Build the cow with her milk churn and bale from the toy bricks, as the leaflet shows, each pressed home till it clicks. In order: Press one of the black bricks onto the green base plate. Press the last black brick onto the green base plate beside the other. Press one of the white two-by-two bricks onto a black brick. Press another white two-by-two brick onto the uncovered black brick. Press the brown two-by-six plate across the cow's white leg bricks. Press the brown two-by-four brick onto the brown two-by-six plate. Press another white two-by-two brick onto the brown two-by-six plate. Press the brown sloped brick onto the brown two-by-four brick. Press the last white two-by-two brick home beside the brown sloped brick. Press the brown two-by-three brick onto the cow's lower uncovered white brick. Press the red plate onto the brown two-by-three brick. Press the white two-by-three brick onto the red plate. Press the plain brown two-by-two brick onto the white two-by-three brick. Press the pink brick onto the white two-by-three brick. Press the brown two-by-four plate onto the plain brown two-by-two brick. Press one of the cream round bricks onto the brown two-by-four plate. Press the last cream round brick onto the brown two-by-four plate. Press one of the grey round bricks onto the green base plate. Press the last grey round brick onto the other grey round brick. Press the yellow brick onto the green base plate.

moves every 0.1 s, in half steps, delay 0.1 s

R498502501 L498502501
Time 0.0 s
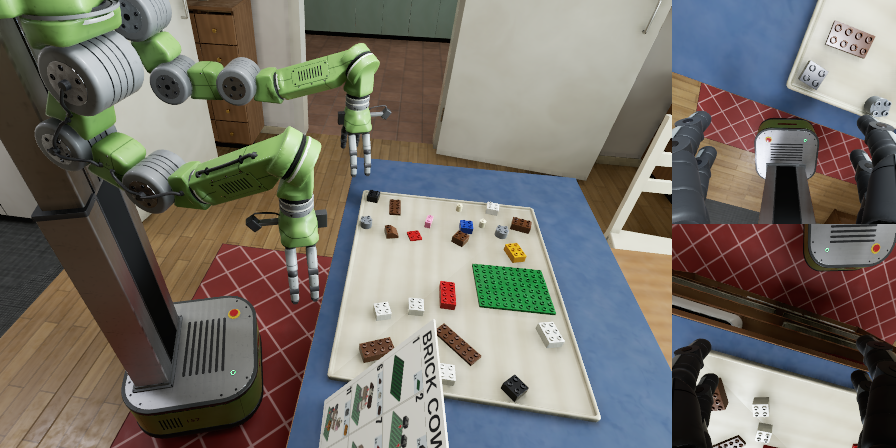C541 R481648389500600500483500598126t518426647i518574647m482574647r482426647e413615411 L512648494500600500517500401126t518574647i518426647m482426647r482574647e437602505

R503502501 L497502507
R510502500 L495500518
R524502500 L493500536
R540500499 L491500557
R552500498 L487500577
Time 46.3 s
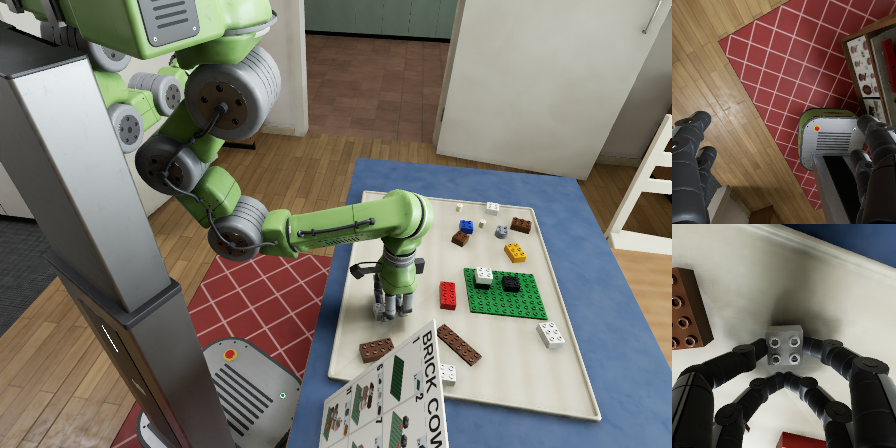C541 R528673384500600500483500599025t518481645i518522646m482504646r482495646e453629393 L410646557500600500581500441126t518574647i518426647m482426647r482574647e391603485

hold
hold
R505494497
R514478493
R538464489500504500500
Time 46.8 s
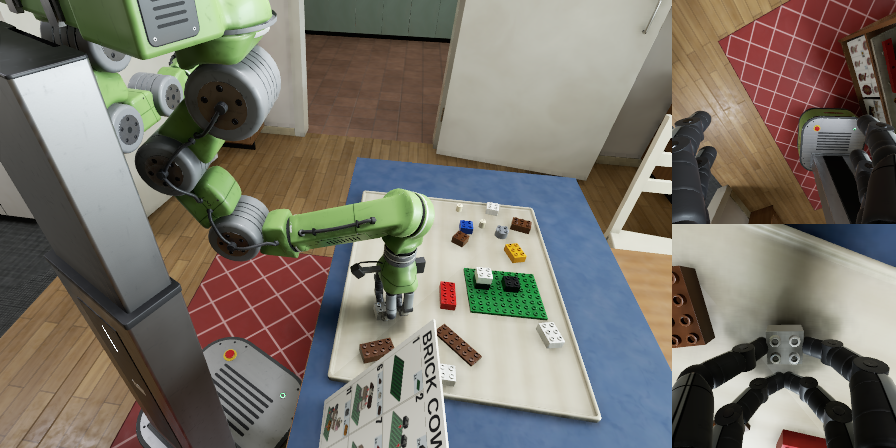C541 R529671383500600500483500599025t519481645i518522646m482504646r482495646e455628393 L410646557500600500581500441126t518574647i518426647m482426647r482574647e391603485

R568456483500508500500
R592456486500510500500
R605462494500510500500
R608468509502510499500e605460491 Le501496502
R608472521501512497500
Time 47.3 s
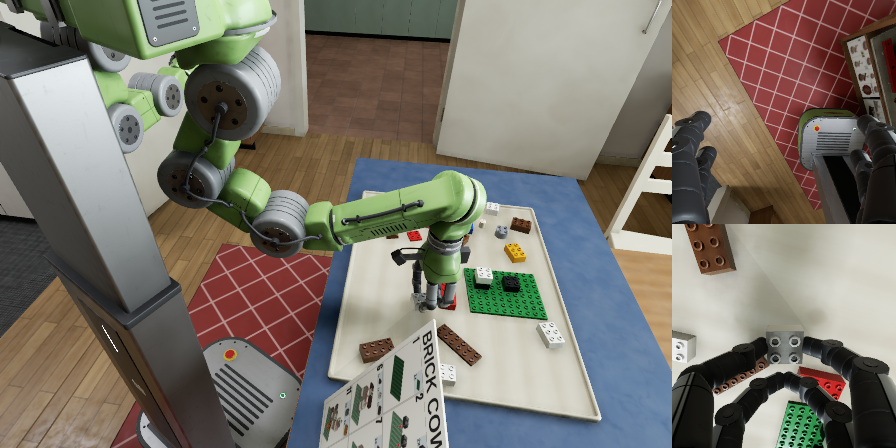C541 R552661382499600500491500600025t519481645i518521646m482504646r482495646e479621390 L410646557500600500581500441126t518574647i518426647m482426647r482574647e391603485

R606476532501512497500
R606484542501512497500
R605488547501512497500
R603494548501512497500
R601500550501514497500
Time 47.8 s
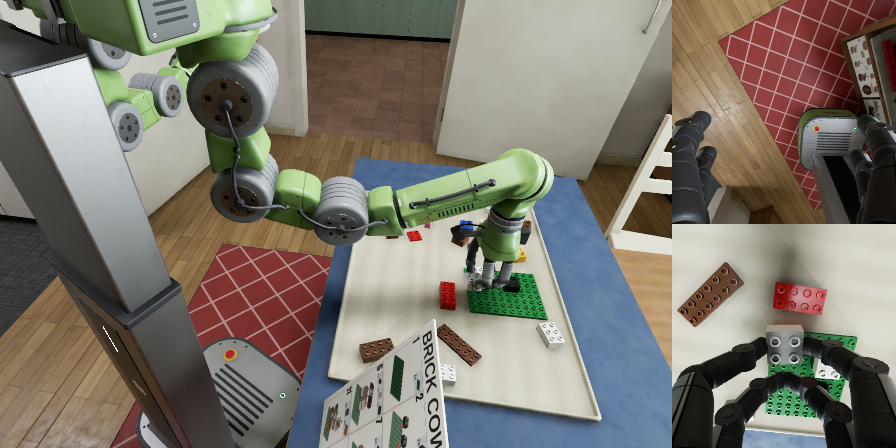C541 R579656392499600500502500600025t519481645i518521646m482504646r482495646e506615392 L410646557500600500581500441126t518574647i518426647m482426647r482574647e391603485

R600510548501512497500
R589522539501510497500
R572534528501508494500
R547540516501508494500
R526538509
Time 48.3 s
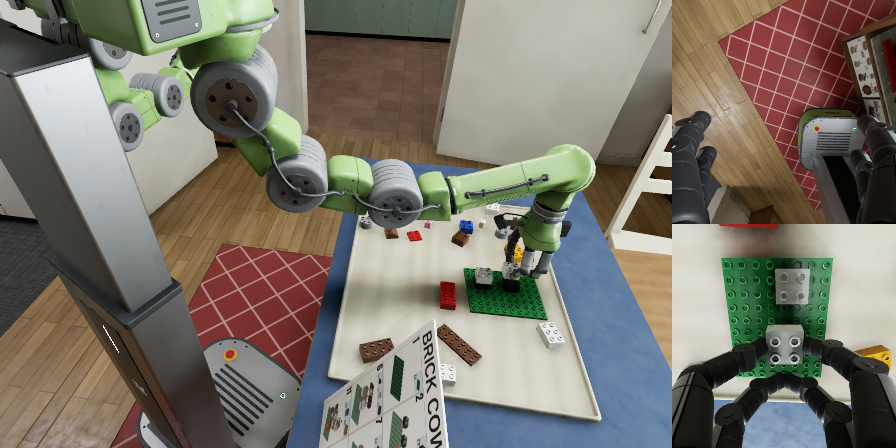C541 R601662401499600500511500599025t519481645i518522646m482504646r482495646e524609396 L410646557500600500581500441126t518574647i518426647m482426647r482574647e391603484

R508530504t499530485i501457474
Ri501457474
Ri502457474
Ri502457474
Ri502457474
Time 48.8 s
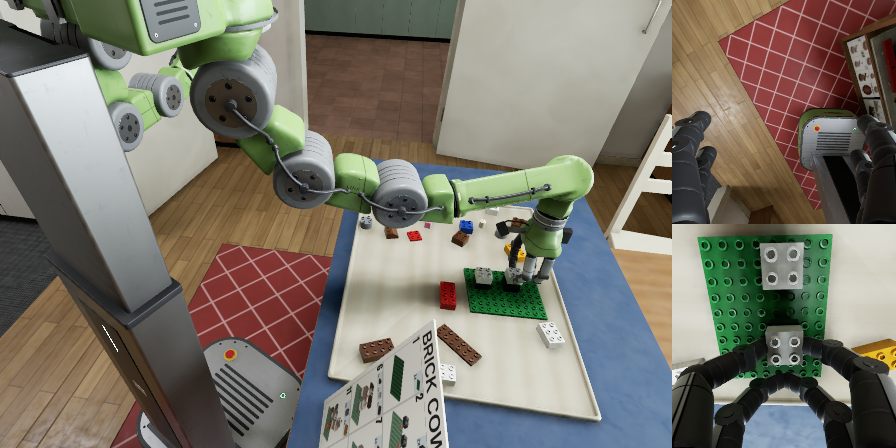C541 R602666401500600500511500599025t518481645i518521646m482504646r482495646e525610396 L410646557500600500581500441126t518574647i518426647m482426647r482574647e391603485

Ri502457474
Ri502457474
R497500499i501457474
Ri501457474
Ri501457474
R497500499i501457474
Ri501457474
Ri501457474
R496500498i501457474
R496500498500502500500i501457474
R496502498i501457474
R497504499i501457474
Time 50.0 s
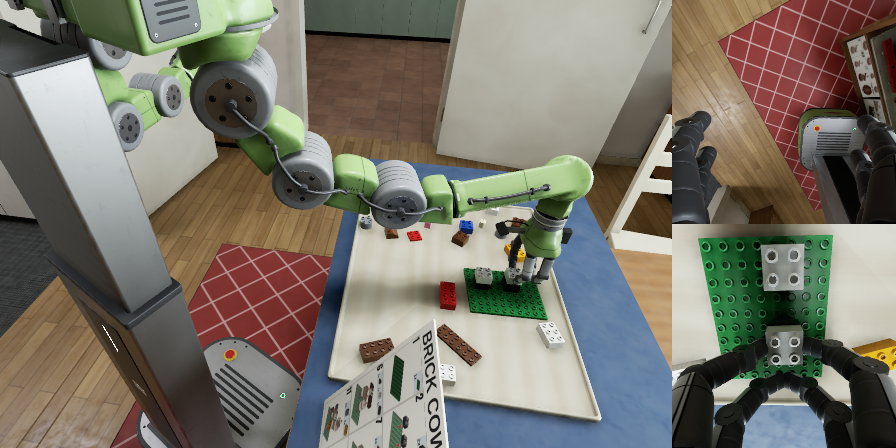C541 R602665401500600500512500599025t518481645i518521646m482504646r482495646e524610396 L410646557500600500581500441126t518574647i518426647m482426647r482574647e391603485

R497508499i501457474
R497510499i501457474
R497512499i501457474
R497516499i501457474
R496522501
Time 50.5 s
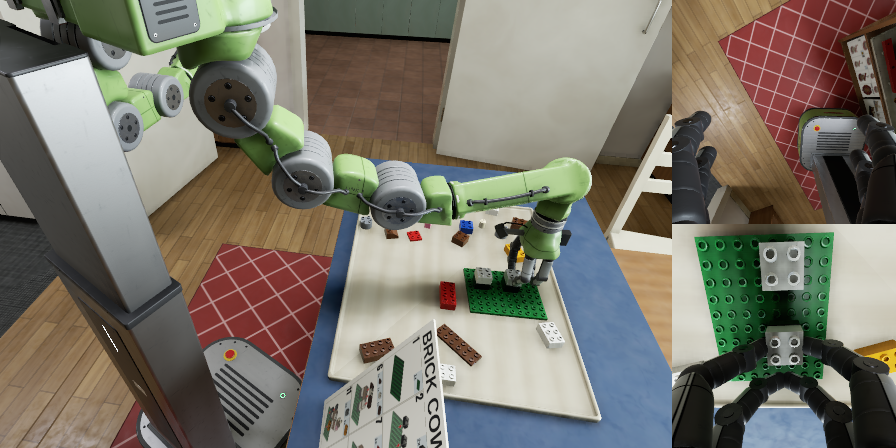C541 R602667401500600500512500599024t518481645i518521645m482504646r482495646e524610396 L410646557500600500581500441126t518574647i518426647m482426647r482574647e391603485

R494526499
R494522499
R494522499i501457475
hold
R494520499
R497512499
R497504499
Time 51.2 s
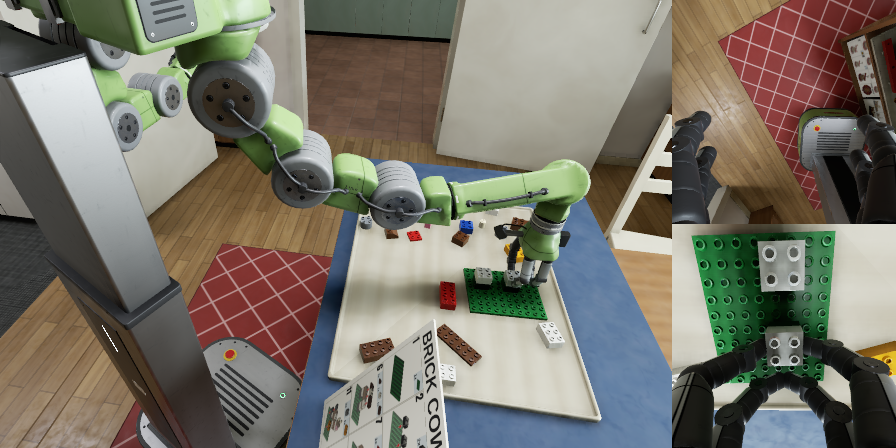C541 R601667401500600500512500599024t518481645i518521645m482504646r482495646e525610396 L410646557500600500581500441126t518574647i518426647m482426647r482574647e391603485

R497502499
hold
hold
hold
Rt501522490i501461479m500461471r500538472
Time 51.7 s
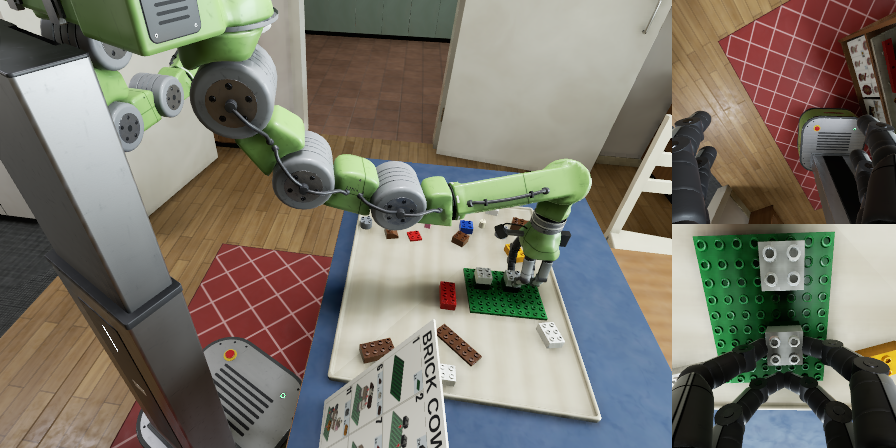C541 R601667401500600500512500599024t518481645i518521645m482504646r482495646e524611396 L410646557500600500581500441126t518574647i518426647m482426647r482574647e391603485

Rt501509499i501480495m500482491r500517492
Rt500480507i501515507m500525507r500478506
Rt500458505i500541505m500555505r500441504
Rt500452500i500550500m500565500r500444503
Rt500467495i500538495m500546495r500453495
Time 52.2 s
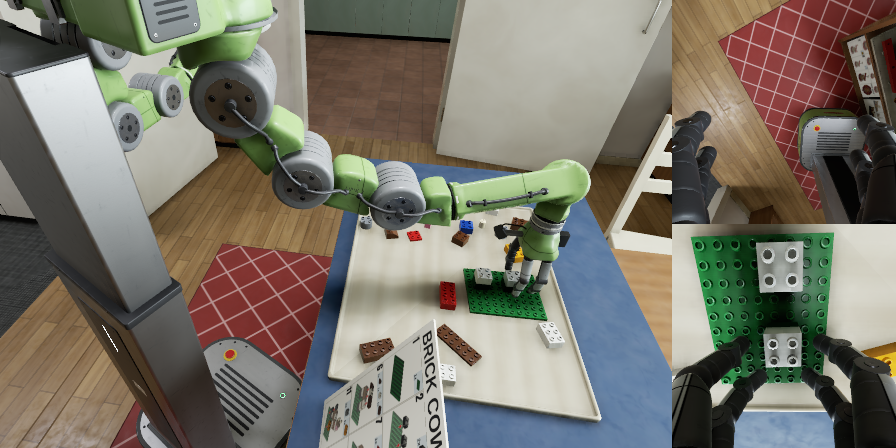C541 R601668401500600500512500599097t518442652i518555652m482549653r482450653e524611396 L410646557500600500581500441126t518574647i518426647m482426647r482574647e391603485

Rt500484495i500519495m500525493r500476494
hold
Rm500505498
Rt500504500i500499499m500499499r500500499e504508499
R496494498500502500500t500515500i500493500m500492500r500507500
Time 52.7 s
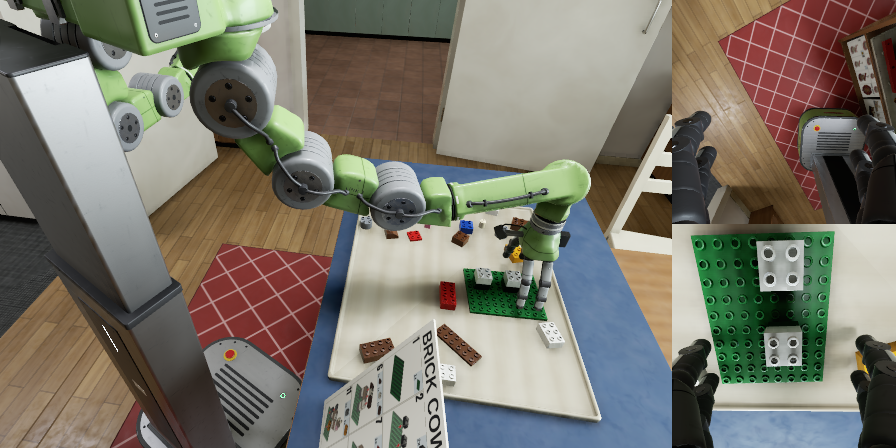C541 R601668401500600500512500599126t518427647i518573647m482573647r482427647e524612396 L410646557500600500581500441126t518574647i518426647m482426647r482574647e391603485

R494484495t500513500i500489500m500488500r500511500
R488474489500506500500t500509499i500489499m500488500r500511499
R478474481500512500500t500505499i500490499m500489499r500510499
R469476475500516500500t500504500i500490500m500489500r500510500
R461480468500520500500t500504500i500488500m500488500r500512500
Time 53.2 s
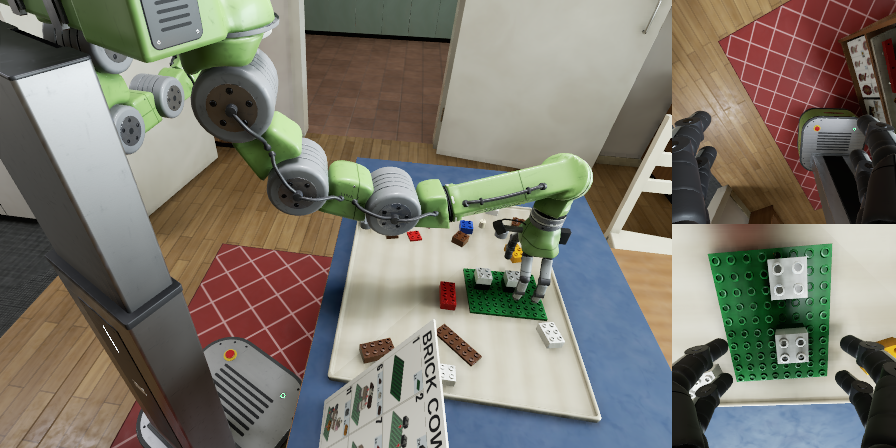C541 R598662398501600500520500598097t518444647i518556647m482555646r482444647e521614394 L410646557500600500581500441126t518574647i518426647m482426647r482574647e391604485

R458486463500522500500t500505500i500488500m500487498r500512500
R457490462498522501500t500507500i500489496m500488493r500511496
R457496462499524503500t500508500i500488490m500487487r500512490
R458500463499524503500t500508499i500487485m500488487r500513485
R458502463501524502500t500508495i500489488m500490491r500512488
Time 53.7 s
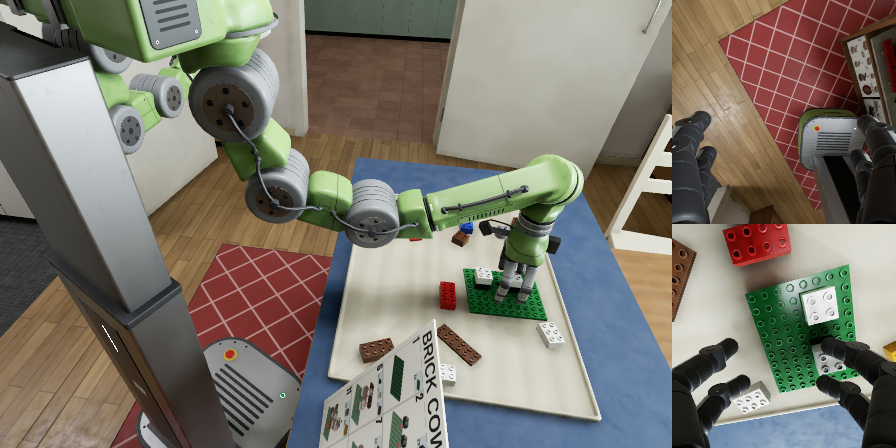C541 R587659388501600500539500592066t518454646i518535637m482533635r482464637e512618390 L410646557500600500581500441126t518574647i518426647m482426647r482574647e391604485

R458504463500522500500t500509491i500495493m500497496r500505493
R457506462500522500500t500510488i500497498m500498499r500503498
R457508462499522503500t500512489i500497500m500498500r500503500
R457510462499524503500t500509494i500499500m500499500r500501500
R458512463498524501500t500504502i500492497m500491497r500508497
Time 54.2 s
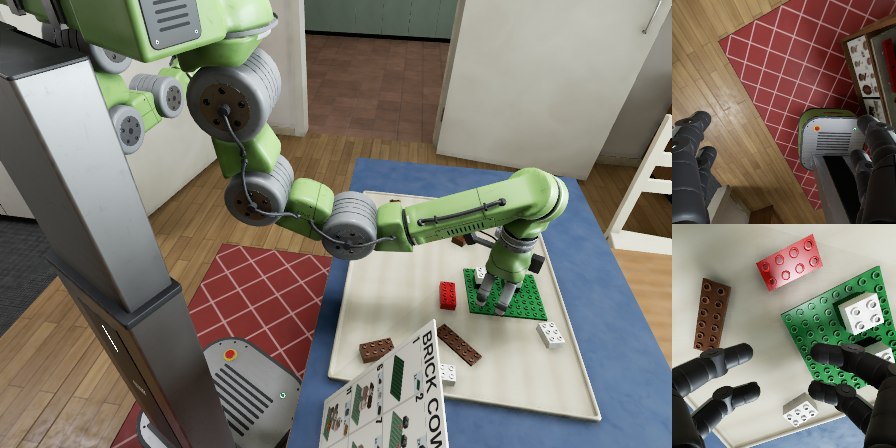C541 R576660379500600500557500582042t518471632i518528631m482528631r482472631e503622387 L410646557500600500581500441126t518574647i518426647m482426647r482574647e391604485

R458516463500522500500t500494504i500499500m500499500r500501500
R458516463500522500500t500499498
R458520463501522502500t500502495
R459522465499522503500t500504496
R464526469498520501500
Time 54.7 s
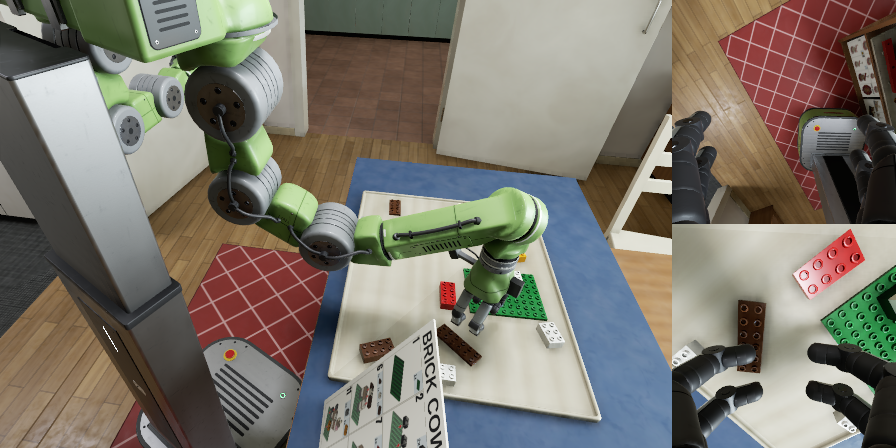C541 R566664370500600500572500569040t518471631i518527631m482527631r482473631e494627385 L410646557500600500581500441126t518574647i518426647m482426647r482574647e391604485

R469528473500516500500t500502500
R477528480500512500500t500501500
R483528485500510500500
R490524492
R495520496
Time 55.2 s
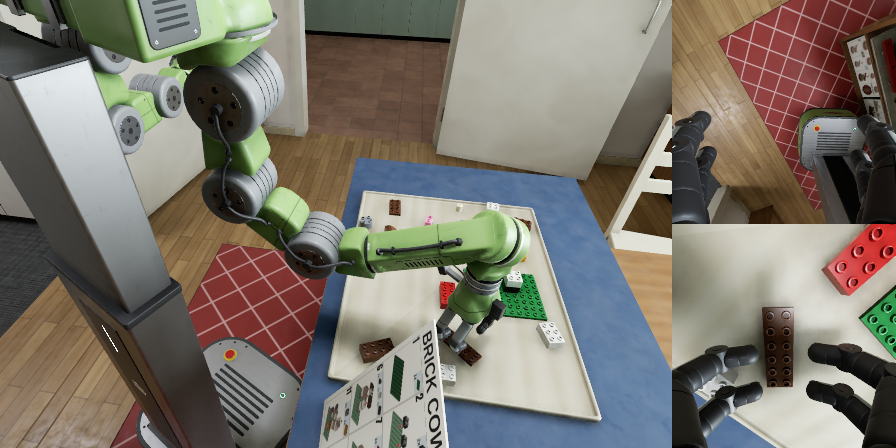C541 R561671365500600500579500561038t518473630i518527631m482527631r482473631e489631385 L410646557500600500581500441126t518574647i518426647m482426647r482574647e391604485

R496514498
hold
R499502498
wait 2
R494504499
R492508498
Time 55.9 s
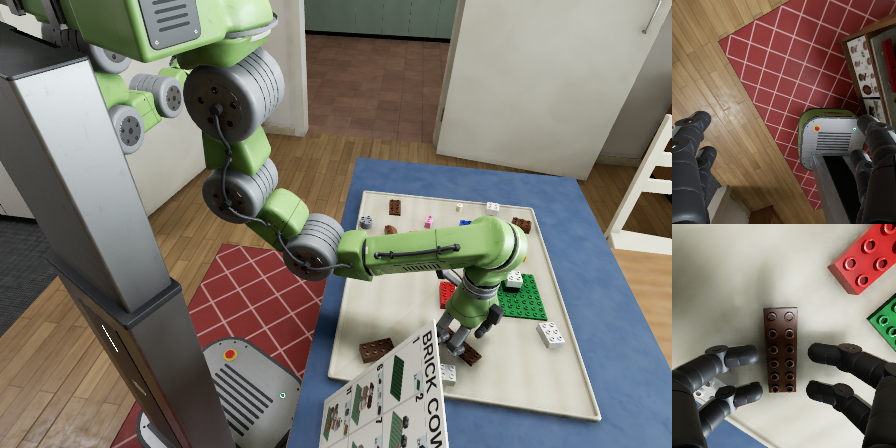C541 R560672365500600500579500561038t518473630i518527631m482527631r482473631e488632385 L410646557500600500581500441126t518574647i518426647m482426647r482574647e391604485

R492520498
R496532501e498518501
R499532498
R499524498
R499514498
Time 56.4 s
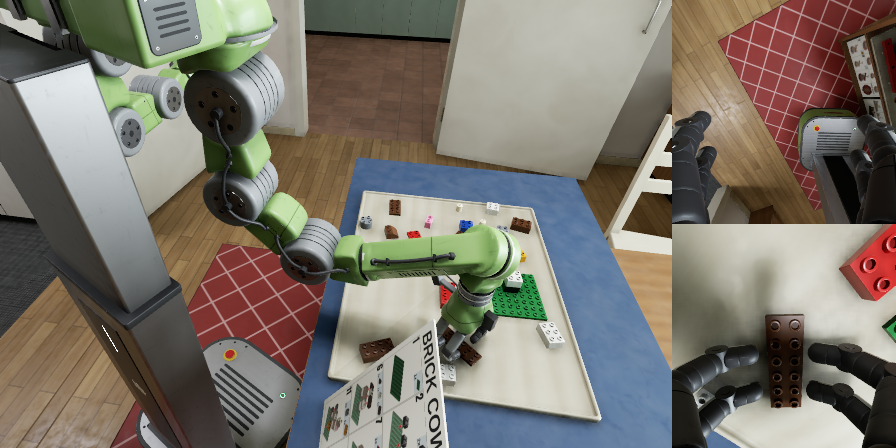C541 R559677365500600500579500561038t518473630i518527631m482527631r482473631e487636385 L410647557500600500581500441126t518574647i518426647m482426647r482574647e391605485

R497512499
hold
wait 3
R500506500
hold
hold
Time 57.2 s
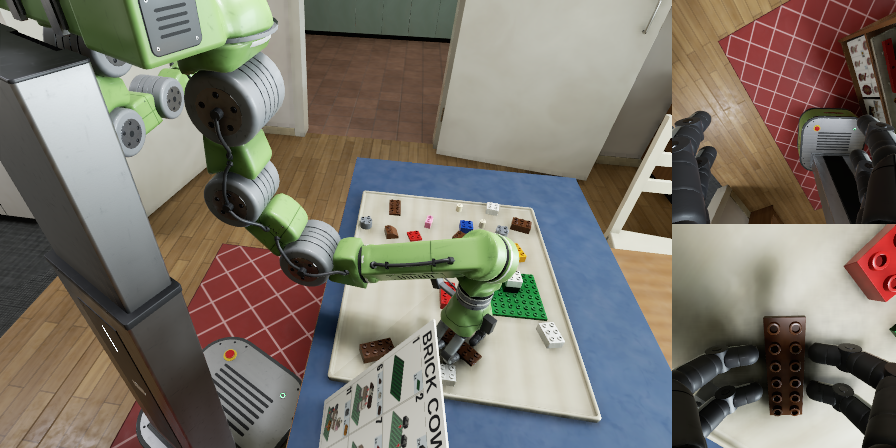C541 R559679365500600500579500561038t518473630i518527630m482527631r482473630e487636385 L410646557500600500581500441126t518574647i518426647m482426647r482574647e391604485

hold
Rt500505500i500495500m500495500r500505500
hold
Ri500495500m500495500r500505500
Rt500502500i500495500m500495500r500505500
Rt500497500i500500501m500499500r500500501
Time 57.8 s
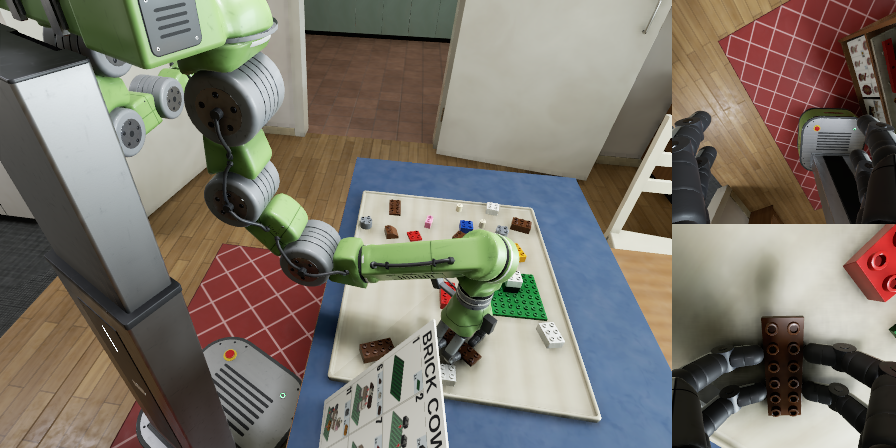C541 R559679365500600500579500561029t518477630i518522631m482522631r482477630e487636385 L410646557500600500581500441126t518574647i518426647m482426647r482574647e391604485

Rt500504497i500490495m500490495r500510495
Rt500512493i500480488m500480488r500521488
Rt500518490i500472481m500472481r500529481
R501496502500498500500t500517491i500474484m500473483r500528483
R504482507500496500500
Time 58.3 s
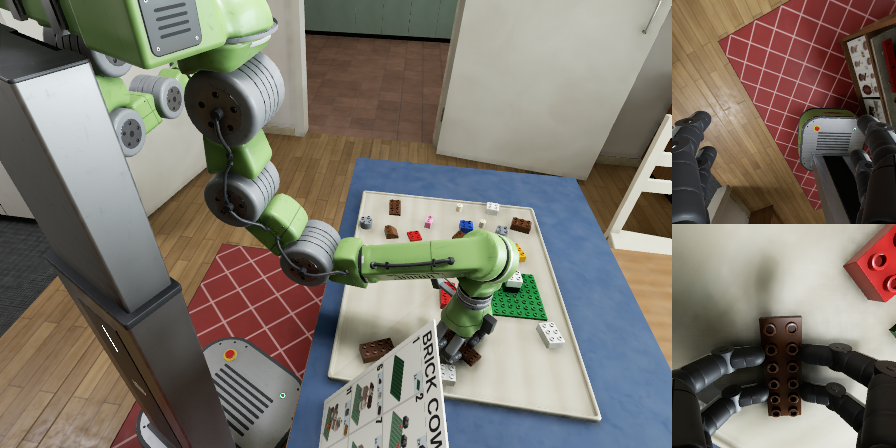C541 R559679365500600500579500561026t518478629i518520629m482520629r482478630e487636385 L410646557500600500581500441126t518574647i518426647m482426647r482574647e391604485

R515466519500488500500
R529458536500476500500r500528482
R539456551500468500500
R544460557500466500500
R545468559500464500500
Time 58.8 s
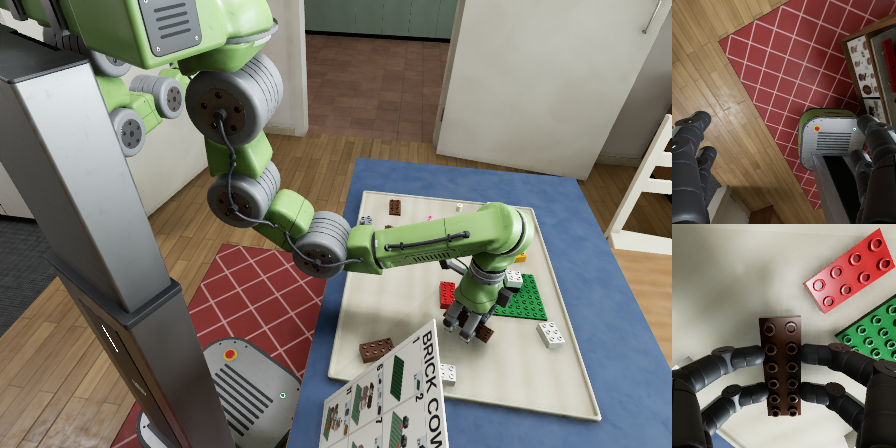C541 R566670373500600500567500574026t518478630i518519629m482520629r482478630e492632386 L410646557500600500581500441126t518574647i518426647m482426647r482574647e391604485

R545474559500464500500
R545478559502464499500
R545480559502464499500
R544484557502464499500
R544490557502464499500
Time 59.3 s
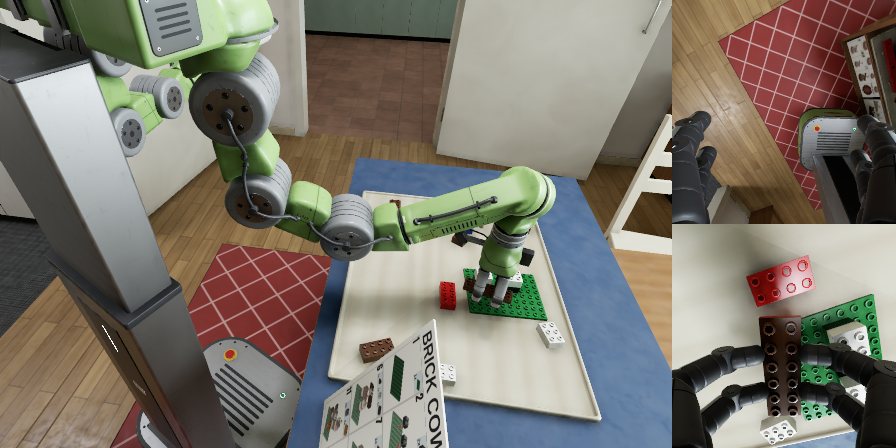C541 R578663389500600500540500592026t518478630i518519629m482520629r482478630e503625390 L410646557500600500581500441126t518574647i518426647m482426647r482574647e391604485

R543496556502464499500
R540506552502468499500
R530514540501474497500
R519520524501484497500
R507518510
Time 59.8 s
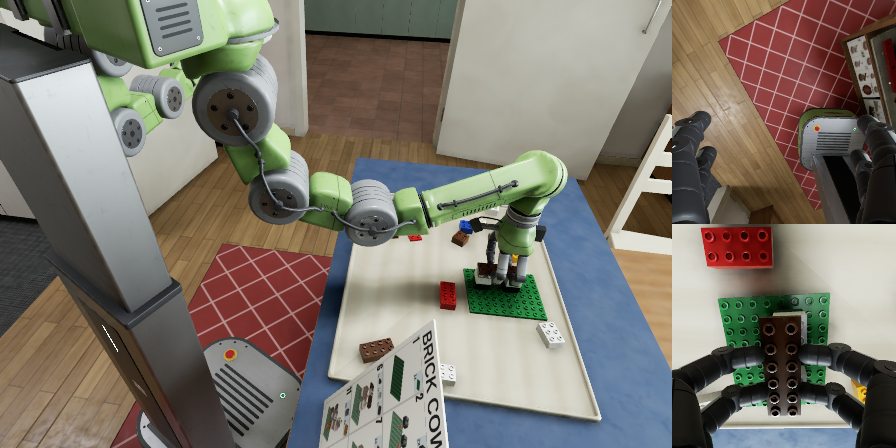C541 R588664402499600500513500599026t518478630i518519629m482520629r482478630e513620395 L410646557500600500581500441126t518574647i518426647m482426647r482574647e391604485

R501510502
R497504499
hold
hold
hold
R498502501498500501500
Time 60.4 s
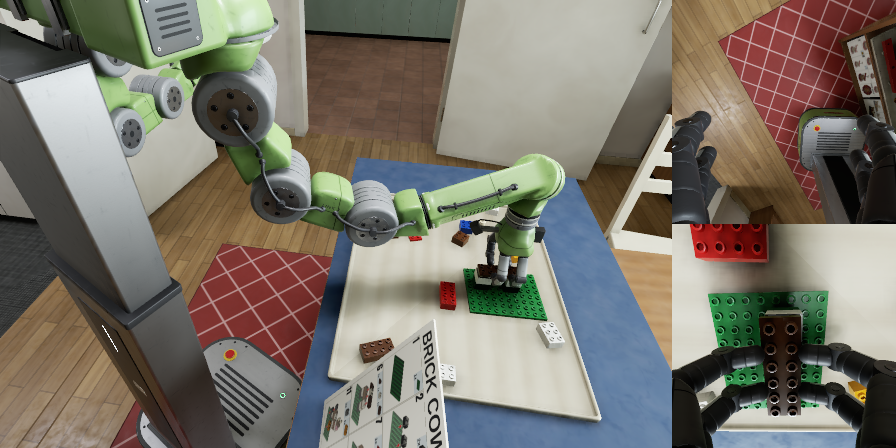C541 R589666402500600500512500599026t518478630i518519629m482520629r482478630e514621396 L410646557500600500581500441126t518574647i518426647m482426647r482574647e391604485

R499504503495502503500
R499504503
R498506501
R497508499
R497510499
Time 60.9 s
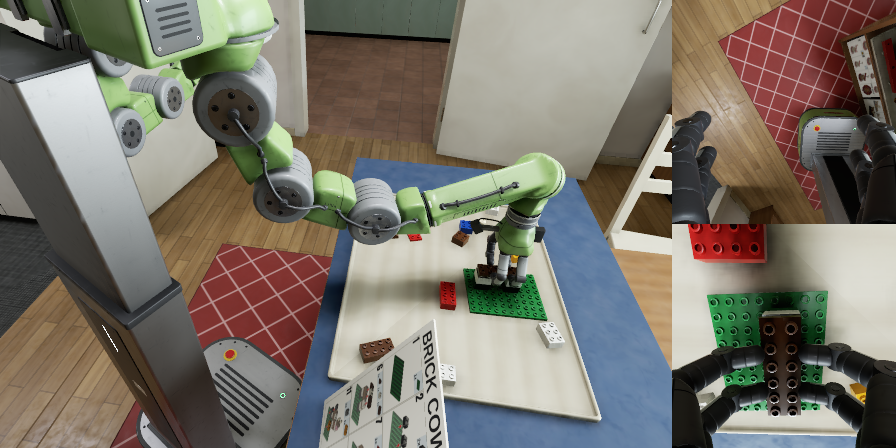C541 R589667403498600498513502599026t518478630i518519629m482520629r482478630e514621397 L410646557500600500581500441126t518574647i518426647m482426647r482574647e391604485

R497516499
R496524498t500517489m500474484r500528481
R494534499
R493540497
R493538500
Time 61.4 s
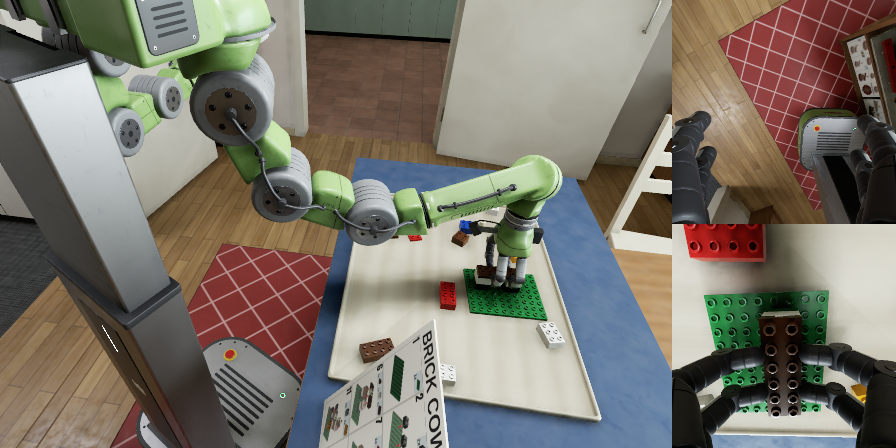C541 R589668403500600498513502599027t517477629i518520629m482520629r482478629e514622397 L409646557500600500581500441126t518574647i518426647m482426647r482574647e391604485

Rt501518492m500473484r500528484
hold
R493532497
R493520497
R496510498
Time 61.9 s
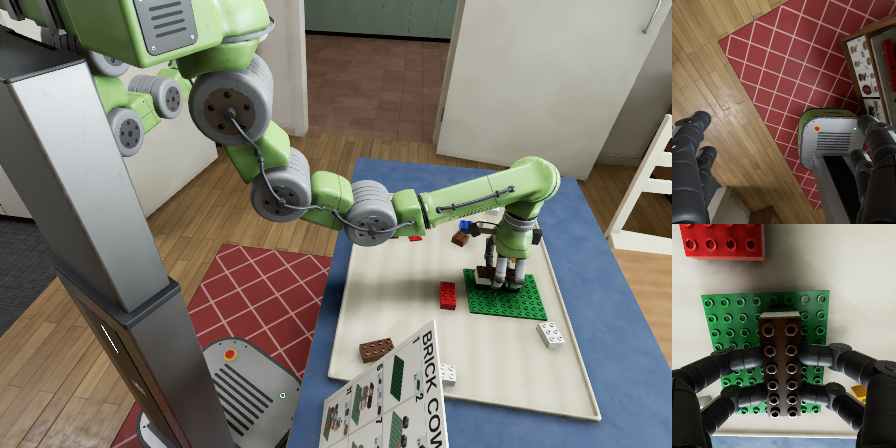C541 R589668403501600498513502599027t517477629i518520628m482520629r482478629e514622397 L409646557500600500581500441126t518574647i518426647m482426647r482574647e391604485

R496508498
R496508498
hold
hold
Rt501515493i500477486m500476486r500525486
Rt501509499i500481495m500480495r500521494
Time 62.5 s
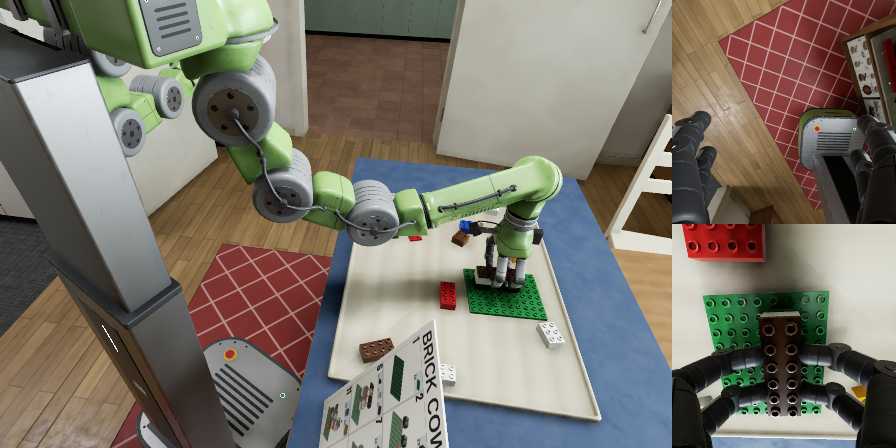C541 R589668403499600498513502599026t517477630i518519629m482520629r482478630e514622397 L410646557500600500581500441126t518574647i518426647m482426647r482574647e391604485

Rt500494513i500502514m500502514r500498514
Rt499470518i500535520m500535520r500467519
Rt500452513i500550514m500549514r500454514
Rt501460504i500547503m500546503r500456503
Rm500526497
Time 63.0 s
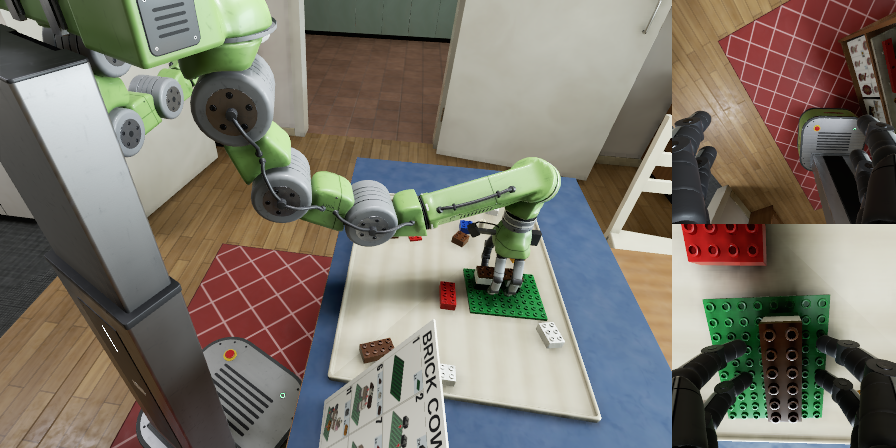C541 R589669403499600498513502599101t517440649i518557650m482557650r482442650e514622397 L410646557500600500581500441126t518574647i518426647m482426647r482574647e391604485

Rt501492498
hold
R496498501t500504499i500498499m500498499r500502499
R491492501t500513500i500492500m500492500r500508500
R483484500500498500500t500514500i500489500m500489500r500511500
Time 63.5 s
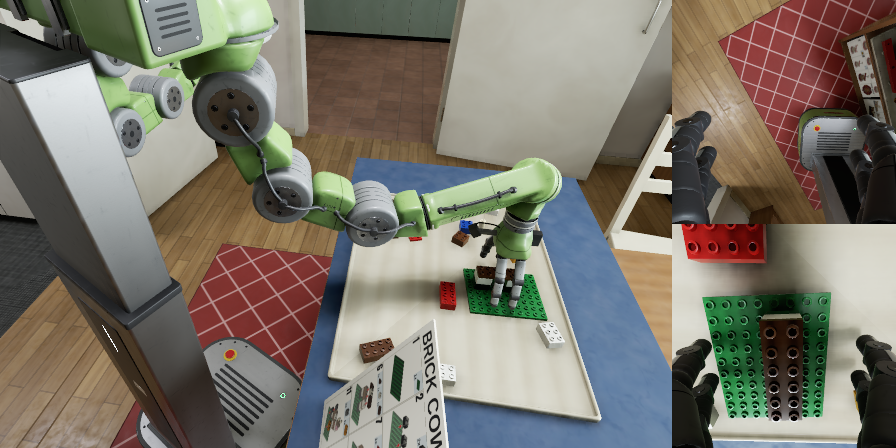C541 R589669403499600498513502599126t518428647i518573647m482573647r482427647e514622397 L410646557500600500581500441126t518574647i518426647m482426647r482574647e391604485

R467478498500496500500i500489500m500489500r500511500
R451478495500494500500t500505500i500490500m500489500r500510500
R434480489500492500500t500503500i500490499m500490499r500510499
R426482483500490500500t500504500i500490500m500489500r500510500
R424486477501490502500t500505500i500489500m500489500r500511500
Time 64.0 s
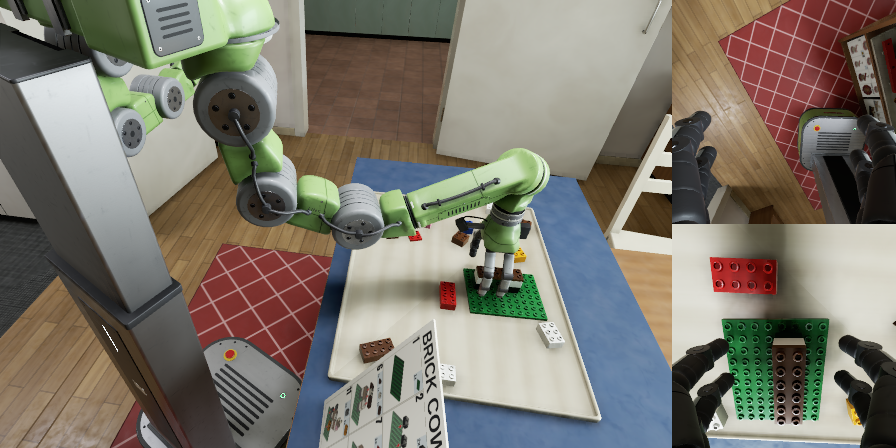C541 R579664402500600498509502600097t518443647i518556647m482556647r482444647e505623396 L410646557500600500581500441126t518574647i518426647m482426647r482574647e391604485

R425490471501490502500t500507500i500488500m500488500r500512500
R428492465501490502500t500508500i500489500m500488500r500511500
R430494458499488503500t500508500i500488500m500488500r500512500
R434496453499488503500t500508500i500489500m500490500r500511500
R435498450499488503500t500508500i500495500m500495500r500505500
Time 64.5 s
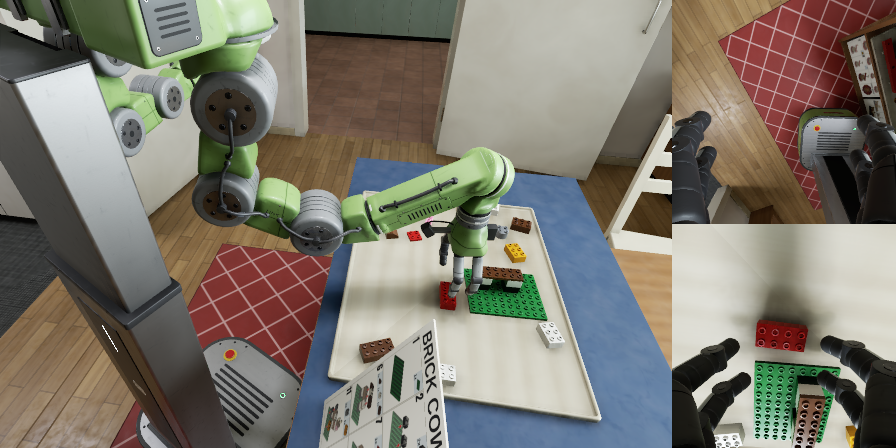C541 R561660394500600499499501600070t518454647i518539647m482538647r482461647e488625393 L410646557500600500581500441126t518574647i518426647m482426647r482574647e391604485

R437500446501490502500t500509500i500496500m500496500r500504500
R437502443500490500500t500501500
R439504442498490501500t500508499i500484497m500484497r500516497
R439506442499488503500t500503500i500499500m500499500r500501500
R441508441499488503500t500505500i500502500
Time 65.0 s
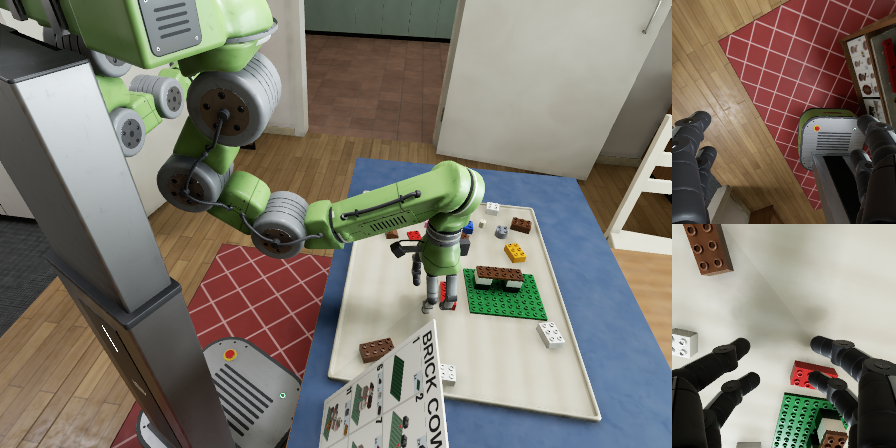C541 R543659380501600500489501599045t518465646i518526646m482525646r482474646e470624391 L410646557500600500581500441126t518574647i518426647m482426647r482574647e391604485

R442510443500490500500t500502500
R443514444500490500500t500502500
R441518446498490501500r500499500
R446520452499490503500
R451522460499492503500
